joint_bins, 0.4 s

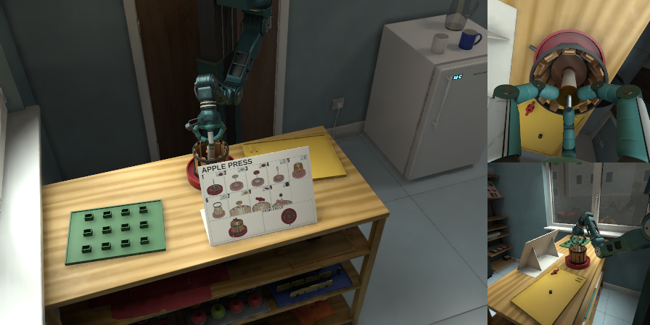R joints 86 48 89 20 -100 158, 153 -543 167, 0 -2 -100, -58 81 -2, 32, tips 0 -25 136, 20 11 136, -21 12 136. Torso joints 598. Base. Camera 965 -1781 1344, -36 67 -65, 88 47 -1

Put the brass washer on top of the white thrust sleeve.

128 126 127 128 130 127 57 128 126 128 130 130 129 126 130 129 128 128 128 128
